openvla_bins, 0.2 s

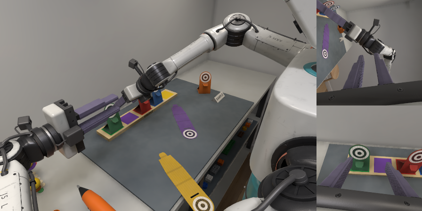R -140 -9 841, -53 35 77, 68 -36 64, 84. L -124 -4 555, 64 -43 64, -2 -84 -55, 26. Base. Camera 1412, -1 -84 -53

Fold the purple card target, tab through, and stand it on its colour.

165 127 147 101 149 127 167 128 128 128 128 128 128 52 128 128 128
